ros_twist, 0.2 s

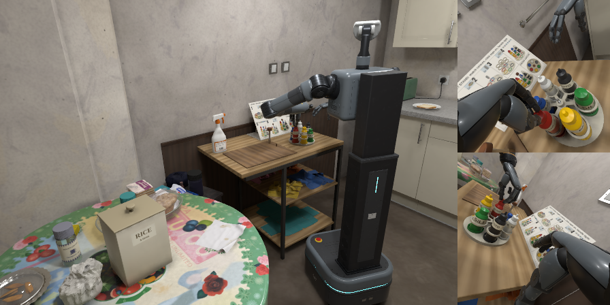R 707 -161 134, 7 28 -96, 26 92 29, 96, tips 17 -13 122, 29 106 123, 6 107 125, -18 107 121. L 557 119 146, 1 0 -100, -98 18 -1, 5, tips 17 -36 123, 24 -58 125, 6 -58 125, -13 -40 67. Base. Camera -1325 986 762, 91 -18 -37, -21 -98 -5

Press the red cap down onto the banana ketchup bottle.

right_twist: {linear: {x: 0.000, y: 0.000, z: 0.000}, angular: {x: 0.00, y: 0.00, z: 0.00}}
right_gripper: {position: 0.095}
right_thumb: {thumb_x: 0.000, thumb_y: 0.000, thumb_z: 0.000}
right_index: {index_x: 0.000, index_y: 0.000, index_z: 0.000}
right_middle: {middle_x: 0.000, middle_y: 0.000, middle_z: 0.000}
right_ring: {ring_x: 0.000, ring_y: 0.000, ring_z: 0.000}
left_twist: {linear: {x: 0.021, y: -0.001, z: 0.072}, angular: {x: 0.00, y: 0.00, z: 0.00}}
left_gripper: {position: 0.005}
left_thumb: {thumb_x: -0.002, thumb_y: -0.005, thumb_z: -0.005}
left_index: {index_x: 0.000, index_y: 0.000, index_z: 0.000}
left_middle: {middle_x: 0.000, middle_y: 0.000, middle_z: 0.002}
left_ring: {ring_x: 0.000, ring_y: 0.000, ring_z: 0.000}
cmd_vel: {linear: {x: 0.000, y: 0.000}, angular: {z: 0.00}}
